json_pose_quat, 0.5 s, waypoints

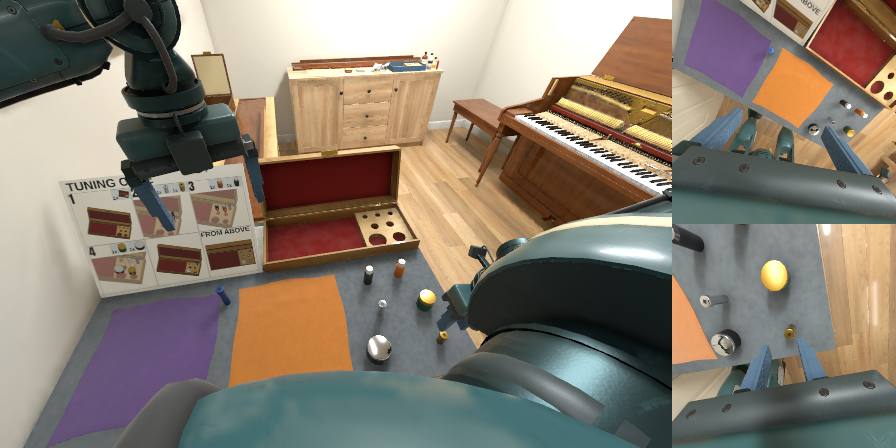R 178 -360 92, 10 14 -98, -37 -91 -17, 37. L 416 -28 371, 0 0 -100, 0 -100 0, 110. Base. Camera 101 -41 593, 63 -36 -69, -50 -87 0
{"right": {"position": [0.178, -0.360, 0.092], "rotation": [0.079, -0.977, 0.192, -0.036], "gripper": 0.037}, "left": {"position": [0.416, -0.028, 0.371], "rotation": [0.000, 1.000, 0.000, 0.000], "gripper": 0.110}, "base": [0.000, 0.000, 0.000]}

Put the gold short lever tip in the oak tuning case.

{"right": {"position": [0.174, -0.357, 0.028], "rotation": [-0.024, -0.977, 0.159, -0.138]}}
